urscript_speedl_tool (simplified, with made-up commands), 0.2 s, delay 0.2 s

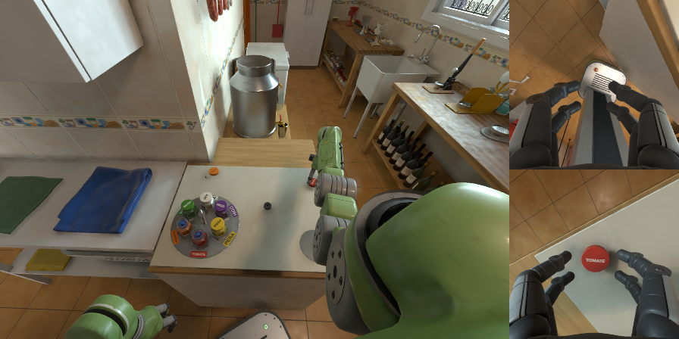R 298 723 609, 0 100 0, -46 0 -89, 65, tips 18 -40 147, 18 41 147, -18 41 147, -18 -40 146. L -264 679 25, 0 100 0, 67 0 74, 40, tips 18 28 147, 18 -28 146, -18 -28 146, -18 28 147. Base. Camera 777, 0 74 68, 100 0 0

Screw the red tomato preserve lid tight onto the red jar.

right: speedl(in_tool([-0.002, 0.006, -0.004, 0.00, 0.00, 0.00]), a=5)
right: rq_move(123)
right: set_thumb([0.000, 0.000, 0.000])
right: set_index([0.000, 0.000, 0.000])
right: set_middle([0.000, 0.000, 0.000])
right: set_ring([0.000, 0.000, 0.000])
left: speedl(in_tool([0.000, 0.000, 0.000, 0.00, 0.00, 0.00]), a=5)
left: rq_move(175)
left: set_thumb([0.000, 0.000, 0.000])
left: set_index([0.000, 0.000, 0.000])
left: set_middle([0.000, 0.000, 0.000])
left: set_ring([0.000, 0.000, 0.000])
set_base([0.000, 0.000, 0.00])
